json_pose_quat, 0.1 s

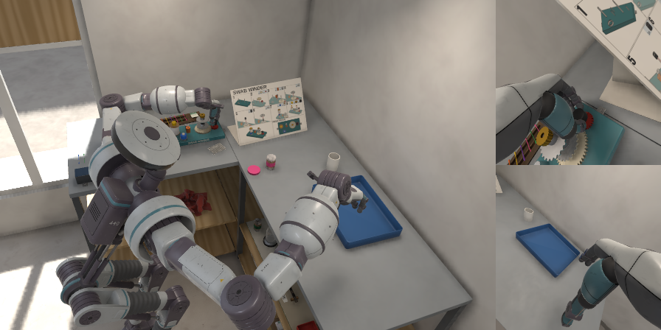R 660 -497 315, 0 0 -100, 100 0 0, 119, tips 21 -14 152, 30 130 154, 6 130 155. L 733 531 72, 2 2 -100, -71 -70 -3, 22, tips 22 -37 153, 33 -81 154, 9 -79 154. Base. Camera -203 -1094 1387, 44 61 -66, 83 -56 4
{"right": {"position": [0.660, -0.497, 0.315], "rotation": [0.000, 0.707, 0.707, 0.001], "gripper": 0.119, "thumb": [0.021, -0.014, 0.152], "index": [0.030, 0.130, 0.154], "middle": [0.006, 0.130, 0.155]}, "left": {"position": [0.733, 0.531, 0.072], "rotation": [0.013, -0.923, 0.385, -0.006], "gripper": 0.022, "thumb": [0.022, -0.037, 0.153], "index": [0.033, -0.081, 0.154], "middle": [0.009, -0.079, 0.154]}, "base": [0.000, 0.000, 0.000]}

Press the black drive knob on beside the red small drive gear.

{"right": {"position": [0.661, -0.496, 0.314], "rotation": [0.000, 0.707, 0.707, 0.000]}, "left": {"position": [0.734, 0.532, 0.061], "rotation": [0.012, -0.923, 0.385, -0.004], "gripper": 0.007, "thumb": [0.026, -0.073, 0.139], "index": [0.031, -0.062, 0.148], "middle": [0.008, -0.062, 0.147]}}
